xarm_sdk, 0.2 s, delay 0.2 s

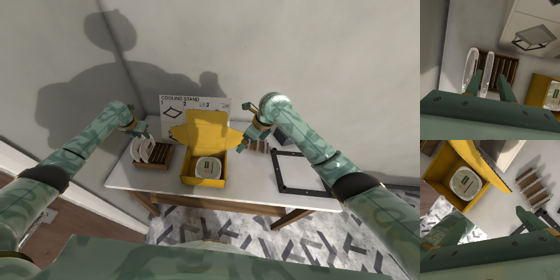R 507 -110 250, 14 19 -97, 82 -57 0, 110. L 556 396 176, 29 -1 -96, -1 -100 1, 36. Base. Head 6 49. Camera 104 8 703, 66 7 -75, 10 -99 0
right.set_servo_cartesian([506.7, -110.0, 249.5, 179.8, -13.5, 55.1])
right.set_gripper_position(850)
left.set_servo_cartesian([555.9, 396.4, 175.7, 179.6, -17.0, -0.6])
left.set_gripper_position(278)
base.move(0.0, 0.0, 0.0)
head.move(5.7, 48.7)

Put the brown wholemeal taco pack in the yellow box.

right.set_servo_cartesian([506.4, -110.0, 249.6, 179.8, -13.5, 55.1])
left.set_servo_cartesian([556.4, 398.6, 134.7, 180.0, -17.3, -0.6])
base.move(-0.2, -0.1, 0.0)
head.move(5.6, 48.6)
